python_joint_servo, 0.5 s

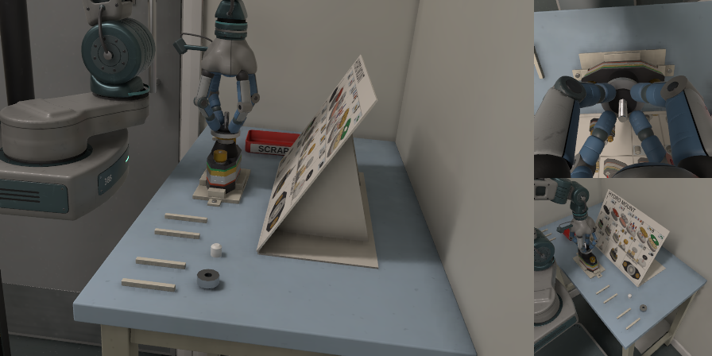R joints -56 57 -20 140 0 59 -41, 364 131 137, 0 0 -100, 78 63 0, 31, tips 0 -25 158, 26 0 158, 0 25 157, -25 0 158. Torso joints 594. Base. Camera 476 -888 430, -2 93 -37, 100 5 7
arm.servo_j([-0.970, 0.994, -0.343, 2.452, 0.005, 1.032, -0.712])
arm.gripper.move(0.031)
arm.move_thumb(0.000, -0.025, 0.158)
arm.move_index(0.026, 0.000, 0.158)
arm.move_middle(0.000, 0.025, 0.157)
arm.move_ring(-0.025, 0.000, 0.158)
torso.move(0.594)
base.move(0.000, 0.000, 0.000)

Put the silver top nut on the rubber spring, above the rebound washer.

arm.servo_j([-0.979, 1.031, -0.389, 2.352, 0.007, 1.180, -0.750])
arm.move_index(0.025, 0.000, 0.157)
arm.move_middle(0.000, 0.026, 0.158)
arm.move_ring(-0.024, 0.000, 0.158)
